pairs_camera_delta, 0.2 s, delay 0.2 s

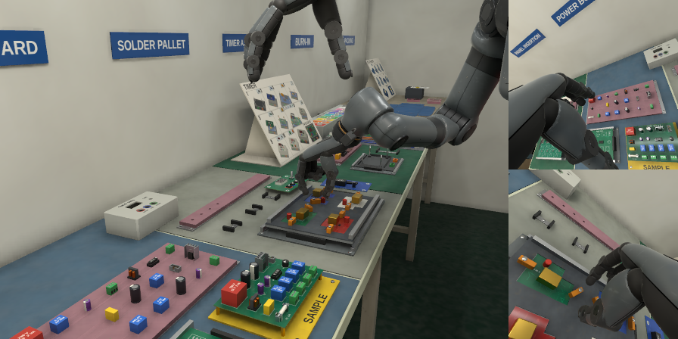R 142 46 965, 3 94 34, -82 -17 54, 18, tips 17 22 123, 26 70 125, 6 44 75, -13 40 67. L 60 -131 552, 1 96 30, 100 0 -2, 96, tips 17 13 122, 29 -106 123, 6 -107 125, -18 -107 121. Base. Camera 401, -1 -96 -30

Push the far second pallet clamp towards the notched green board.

R: position x=+8 y=-1 z=+11 rotation rx=+0.9 ry=-2.7 rz=-1.5 grip=+1 thumb thumb_x=+0 thumb_y=+1 thumb_z=+0 index index_x=+0 index_y=+0 index_z=+0 middle middle_x=+0 middle_y=+0 middle_z=+0 ring ring_x=+0 ring_y=+0 ring_z=+0 | L: position x=+0 y=+0 z=-1 | base forward=+0 left=+0 turn_left=+0.0
